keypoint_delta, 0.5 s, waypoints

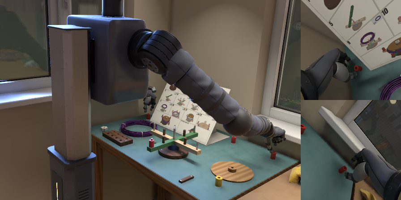R 570 595 1357, 33 93 19, 58 -35 74, 20, tips 15 23 124, 15 72 126, 7 43 74, -10 40 66, -21 39 59. L 13 599 1844, -10 99 10, -67 0 -74, 19, tips 15 -23 125, 15 -71 126, 6 -43 75, -10 -40 66, -21 -39 59. Base. Camera 658, 1 28 96, 100 -4 0

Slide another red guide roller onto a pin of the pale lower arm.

R507537509505498503500501497t500500500i500500500m499500500r500500500l500500499 L500500500t500500500i500500500m500500500r500500499l500500500 B500500500
